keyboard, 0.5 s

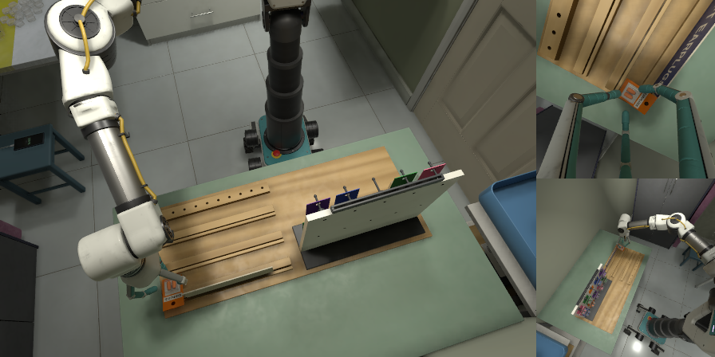R -286 815 131, 0 100 2, 29 2 -96, 45, tips 0 -17 200, 31 17 200, -30 17 200. Base. Camera 889, -3 90 44, 100 4 0

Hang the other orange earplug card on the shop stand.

> d1 f29 s4 e1 j1 thumb 0 -2 0
